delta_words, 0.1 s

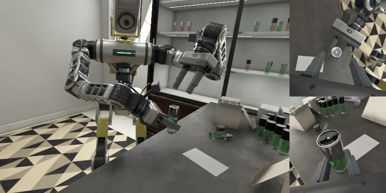R 115 244 541, 87 47 15, 17 0 -99, 31. L 132 117 555, -45 85 -26, -50 0 87, 56. Camera 1088, 2 27 96, 100 -6 0

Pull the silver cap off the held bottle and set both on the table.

R left 10 up 13 near 3 tipaway 0 close 31 L right 1 tipaway 0
